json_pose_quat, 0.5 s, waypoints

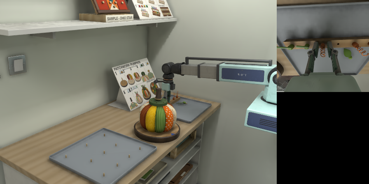R 698 -36 40, 0 0 -100, 0 -100 0, 27. Base. Camera -81 1462 661, 53 -79 -32, -82 -56 2
{"arm": {"position": [0.698, -0.036, 0.040], "rotation": [0.002, 1.000, 0.000, 0.000], "gripper": 0.027}, "base": [0.000, 0.000, 0.000]}

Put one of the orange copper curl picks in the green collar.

{"arm": {"position": [0.698, -0.036, 0.045], "gripper": 0.000}}
